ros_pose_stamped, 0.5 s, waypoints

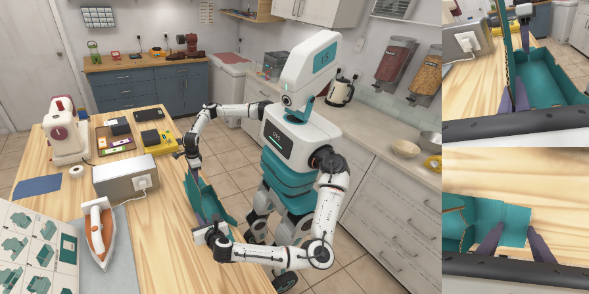R 476 -179 14, 0 5 -100, 2 -100 -5, 57. L 528 72 60, 2 -91 -42, -100 -2 -1, 2. Base. Camera 704 656 874, -33 -73 -59, -92 38 4
right_pose: {position: {x: 0.4764, y: -0.1786, z: 0.0139}, orientation: {x: -1.000, y: -0.008, z: -0.001, w: 0.023}}
right_gripper: {position: 0.0573}
left_pose: {position: {x: 0.5285, y: 0.0716, z: 0.0601}, orientation: {x: 0.600, y: -0.593, z: 0.387, w: 0.371}}
left_gripper: {position: 0.0025}
base: {forward: 0.0000, left: 0.0000, turn_left: 0.000}

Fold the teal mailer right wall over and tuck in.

right_pose: {position: {x: 0.4775, y: -0.1628, z: 0.0439}, orientation: {x: -0.998, y: -0.011, z: -0.001, w: 0.065}}
right_gripper: {position: 0.0564}
left_pose: {position: {x: 0.5285, y: 0.0712, z: 0.0599}, orientation: {x: 0.601, y: -0.591, z: 0.387, w: 0.375}}
left_gripper: {position: 0.0000}
base: {forward: 0.0000, left: 0.0000, turn_left: -0.001}
